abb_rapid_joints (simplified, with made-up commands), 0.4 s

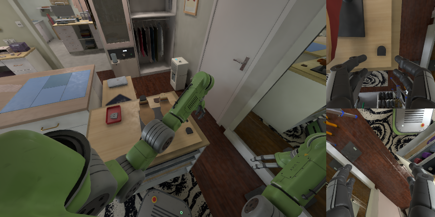R joints 33 -16 84 50 105 165 -18, 425 -421 105, 0 0 -100, 0 100 0, 126, tips 18 -74 147, 18 74 147, -18 74 147, -18 -74 147. L joints -22 22 74 18 118 150 -95, 566 1 169, 0 0 -100, 57 -82 0, 63, tips 18 39 146, 18 -40 146, -18 -39 147, -18 39 147. Torso joints 704. Base. Head 20 47. Camera 108 25 697, 64 23 -73, 34 -94 0
T_ROB_R: MoveAbsJ [33.0,-16.1,84.1,50.1,105.3,164.5,-17.8], v10, fine, tool0;
T_ROB_R: g_MoveTo 126.1;
T_ROB_R: Set_thumb [18.5,-73.9,146.7];
T_ROB_R: Set_index [18.4,73.7,146.7];
T_ROB_R: Set_middle [-18.4,73.7,146.7];
T_ROB_R: Set_ring [-18.4,-73.7,146.7];
T_ROB_L: MoveAbsJ [-22.0,21.7,73.6,18.5,118.4,149.7,-95.2], v10, fine, tool0;
T_ROB_L: g_MoveTo 63.0;
T_ROB_L: Set_thumb [18.4,39.4,146.4];
T_ROB_L: Set_index [18.4,-39.6,146.2];
T_ROB_L: Set_middle [-18.4,-39.4,146.8];
T_ROB_L: Set_ring [-18.4,39.4,146.8];
Set_torso [704.4];
Set_base [0.0,0.0,0.0];
Set_head [19.9,46.9];

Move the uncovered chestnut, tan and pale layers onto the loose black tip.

T_ROB_R: MoveAbsJ [33.0,-16.1,84.1,50.1,105.3,164.5,-17.7], v10, fine, tool0;
T_ROB_R: Set_index [18.4,73.6,146.7];
T_ROB_R: Set_middle [-18.4,73.6,146.7];
T_ROB_R: Set_ring [-18.4,-73.6,146.7];
T_ROB_L: MoveAbsJ [-13.9,31.3,74.8,8.3,116.3,152.2,-105.3], v300, fine, tool0;
T_ROB_L: g_MoveTo 63.1;
T_ROB_L: Set_thumb [18.5,39.9,146.4];
T_ROB_L: Set_index [18.4,-39.7,146.1];
T_ROB_L: Set_middle [-18.4,-40.1,146.7];
T_ROB_L: Set_ring [-18.4,39.3,146.9];
